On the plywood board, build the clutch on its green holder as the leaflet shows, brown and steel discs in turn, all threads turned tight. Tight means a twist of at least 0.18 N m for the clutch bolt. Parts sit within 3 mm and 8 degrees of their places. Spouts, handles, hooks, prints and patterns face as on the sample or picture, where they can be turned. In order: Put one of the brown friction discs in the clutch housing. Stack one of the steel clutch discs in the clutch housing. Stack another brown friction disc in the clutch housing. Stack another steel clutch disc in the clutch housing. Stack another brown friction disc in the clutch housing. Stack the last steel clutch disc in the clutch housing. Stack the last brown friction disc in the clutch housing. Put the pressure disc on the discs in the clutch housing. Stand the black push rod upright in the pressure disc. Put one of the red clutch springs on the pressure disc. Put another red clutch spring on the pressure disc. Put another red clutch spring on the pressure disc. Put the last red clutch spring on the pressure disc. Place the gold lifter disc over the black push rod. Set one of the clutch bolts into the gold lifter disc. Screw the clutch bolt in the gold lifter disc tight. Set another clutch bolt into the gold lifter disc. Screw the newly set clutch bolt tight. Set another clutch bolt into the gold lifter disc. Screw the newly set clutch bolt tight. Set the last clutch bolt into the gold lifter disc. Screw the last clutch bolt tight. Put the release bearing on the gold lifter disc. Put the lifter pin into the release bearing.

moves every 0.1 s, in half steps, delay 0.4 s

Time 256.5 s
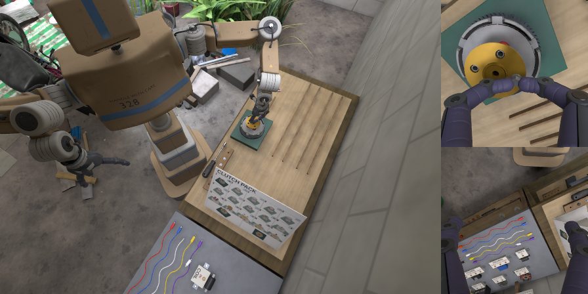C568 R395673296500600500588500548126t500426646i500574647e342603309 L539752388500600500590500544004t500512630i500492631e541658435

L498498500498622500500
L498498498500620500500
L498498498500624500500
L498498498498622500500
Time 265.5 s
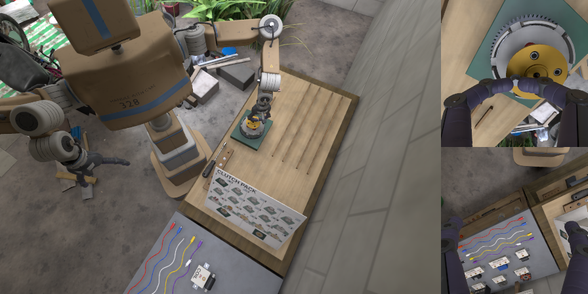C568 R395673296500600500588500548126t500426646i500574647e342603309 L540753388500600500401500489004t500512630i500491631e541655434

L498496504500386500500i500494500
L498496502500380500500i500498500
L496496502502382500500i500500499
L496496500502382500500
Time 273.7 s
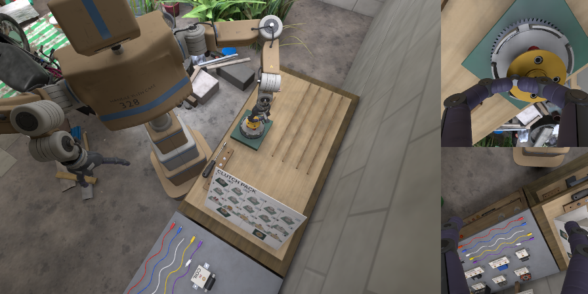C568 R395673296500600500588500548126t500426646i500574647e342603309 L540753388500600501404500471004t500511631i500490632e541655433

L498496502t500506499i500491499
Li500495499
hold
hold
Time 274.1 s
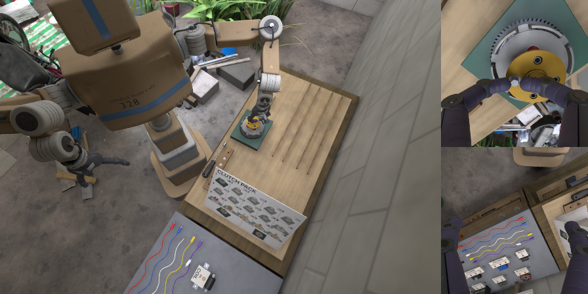C568 R395673296500600500588500548126t500426646i500574647e342603309 L539753388499600501404500471012t500516631i500487632e541655433

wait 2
L496484500
L490470495498498498500
L473466477500480500500e501480476
L451472457500460500500
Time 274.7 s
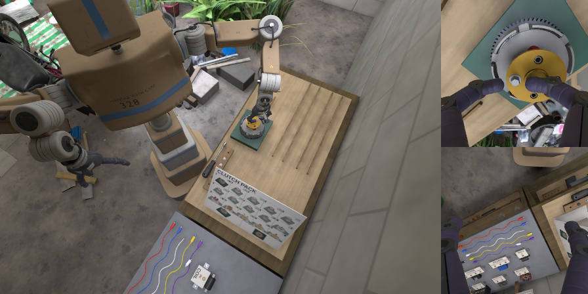C568 R395673296500600500588500548126t500426646i500574647e342603309 L540753388500600501404500471024t500520630i500480631e541655433

L432484436500440500500
L420500426500424500500
L418512423500412500500
L418520425500406500500
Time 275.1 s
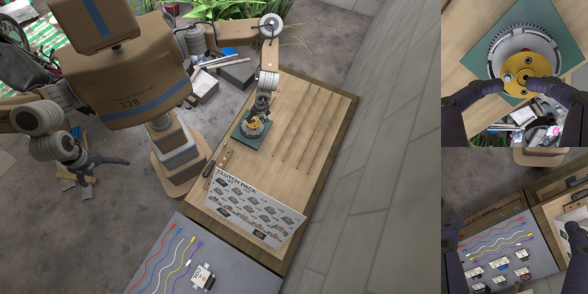C568 R395673296500600500588500548126t500426646i500574647e342603309 L537748386500600500406500466024t500520630i500480631e541653433

L422532428500402500500
L424546432498402500500e467534404
L426556432498402500500e457546404
L428556434498408500500
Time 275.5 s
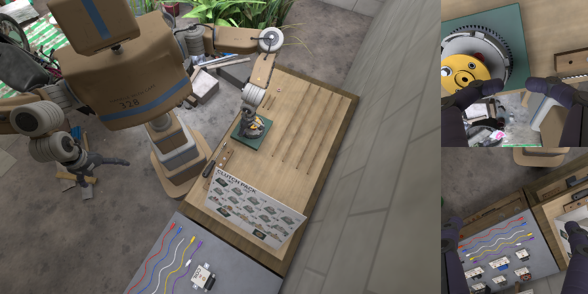C568 R395673296500600500588500548126t500426646i500574647e342603309 L523748371500600500434500424024t500520630i500480631e540653414

L432552438498420500500
L439548445498434500500
L454534459498456500500
L470520474498474500500
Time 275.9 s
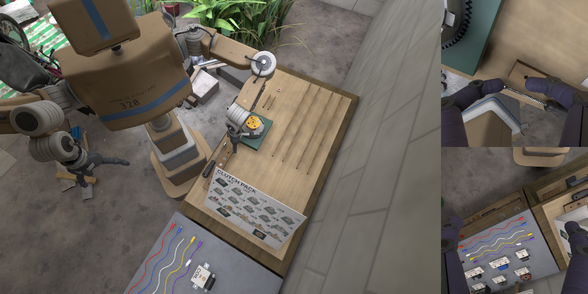C568 R395673296500600500588500548126t500426646i500574647e342603309 L507758356500600501497501400024t500520630i500480631e533660394

L485508489
hold
L500498502
L500498502500500500500
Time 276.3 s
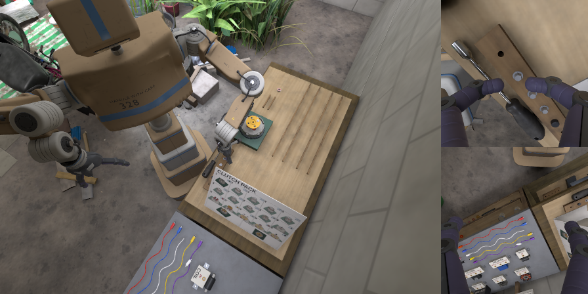C568 R395673296500600500588500548126t500426646i500574647e342603309 L494768344500600500545500411024t500520630i500480631e523670381

hold
hold
hold
hold
L502496504
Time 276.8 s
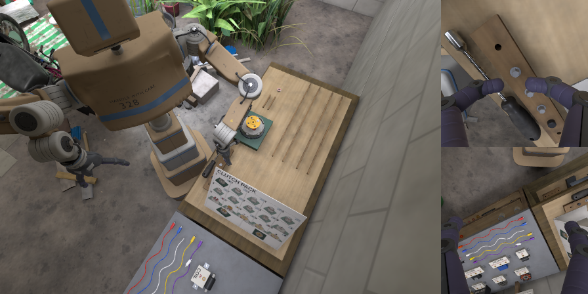C568 R395673296500600500588500548126t500426646i500574647e342603309 L493769343500600500548500412024t500520630i500480631e521672379

hold
hold
L500498502
hold
hold
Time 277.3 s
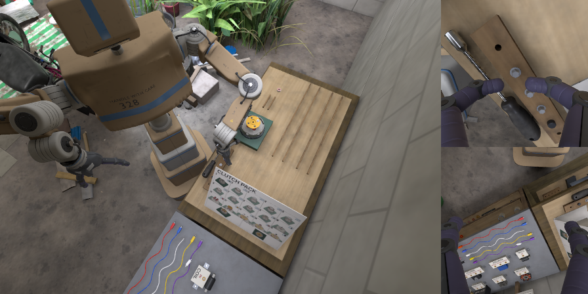C568 R395673296500600500588500548126t500426646i500574647e342603309 L493769343500600500548500412024t500520630i500480631e521672379

L500490504
L500484504
L500494502
L498506502
L498508504
hold
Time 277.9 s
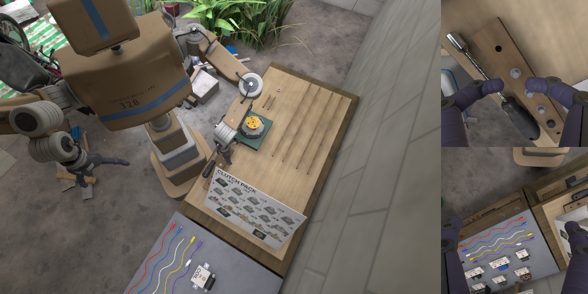C568 R395673296500600500588500548126t500426646i500574647e342603309 L493769343500600500548500412024t500520630i500480631e521671380

L500498502
hold
hold
L498490502
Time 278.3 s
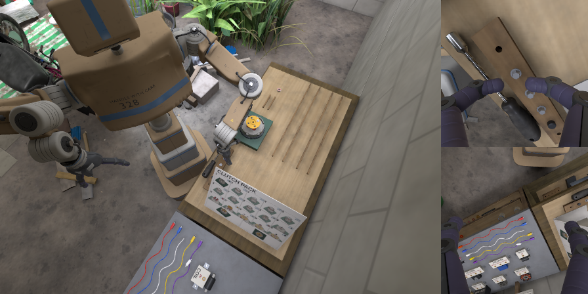C568 R395673296500600500588500548126t500426646i500574647e342603309 L494769343500600500548500412024t500520630i500480631e521672380

L498484502
L498492502
L500506502
L500508502
hold
L498498502
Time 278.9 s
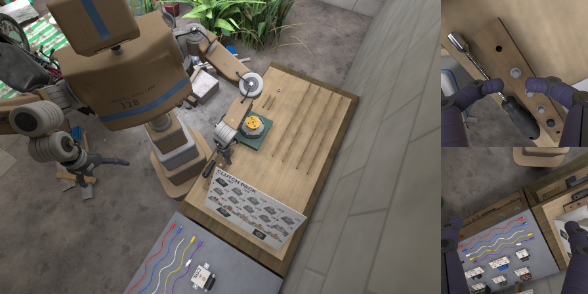C568 R395673296500600500588500548126t500426646i500574647e342603309 L494768343500600500548500412024t500520630i500480631e522671380

hold
hold
hold
L500490502
